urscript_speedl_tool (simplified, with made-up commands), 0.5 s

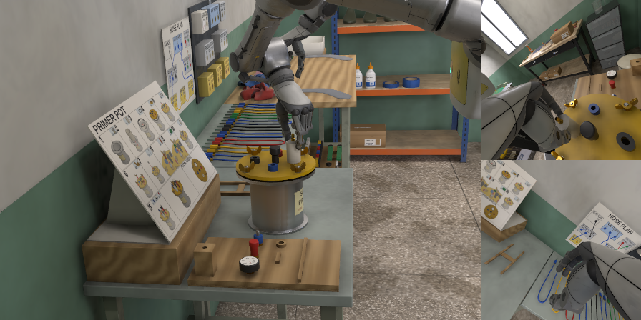R 122 384 1841, 0 100 0, -99 0 16, 44, tips 14 20 134, 26 81 135, 7 81 136, -11 44 71. L 103 469 1425, 2 100 -1, -49 2 87, 16, tips 15 -27 134, 16 -70 135, 7 -48 68, -11 -47 60. Base. Camera 687, -2 34 94, 100 6 0

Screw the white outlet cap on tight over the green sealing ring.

right: speedl(in_tool([-0.001, 0.000, 0.000, 0.00, 0.00, 0.00]), a=5)
right: rq_move(145)
right: set_thumb([0.000, 0.000, 0.000])
right: set_index([0.000, 0.000, 0.000])
right: set_middle([0.000, 0.000, 0.000])
right: set_ring([0.000, 0.000, 0.000])
left: speedl(in_tool([0.000, 0.000, -0.013, -0.04, 0.01, -0.77]), a=5)
left: rq_move(211)
left: set_thumb([0.000, 0.072, 0.026])
left: set_index([-0.011, -0.065, 0.027])
left: set_middle([0.000, 0.000, 0.000])
left: set_ring([0.000, 0.000, 0.000])
set_base([0.000, 0.000, 0.000])
